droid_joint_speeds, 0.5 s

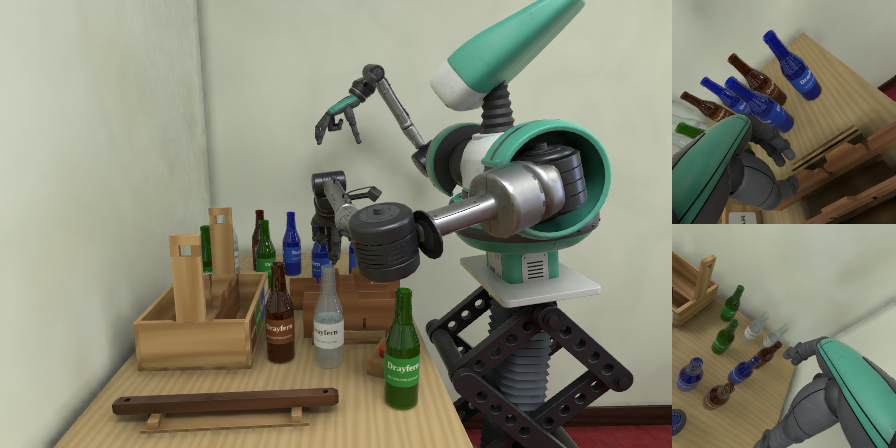R joints 2 83 58 112 91 -106 17, 362 -437 1200, 0 0 -100, 100 0 0, 96, tips 15 -12 123, 23 106 124, 6 106 125, -10 40 66, -21 39 60. L joints 81 20 -78 105 81 -62 -9, 387 -127 927, 1 -1 -100, -1 100 -1, 18, tips 15 -31 124, 23 -64 126, 7 -63 125, -10 -40 66, -21 -39 59. Torso joints 234. Base. Camera 411 916 1238, -3 -98 -21, -100 3 -1

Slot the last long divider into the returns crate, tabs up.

[0.00, 0.00, 0.00, 0.00, 0.00, 0.00, 0.00, 0.00, 0.000, 0.000, 0.000, 0.000, 0.000, 0.000, 0.000, 0.000, 0.000, 0.000, 0.000, 0.000, 0.000, 0.000, 0.000, -0.09, 0.00, -0.05, -0.05, -0.05, 0.06, -0.06, 0.83, 0.000, 0.000, 0.000, 0.000, 0.003, 0.000, 0.000, 0.000, 0.000, 0.000, 0.000, 0.000, 0.000, 0.000, 0.000, 0.000, 0.000, 0.000, 0.000]
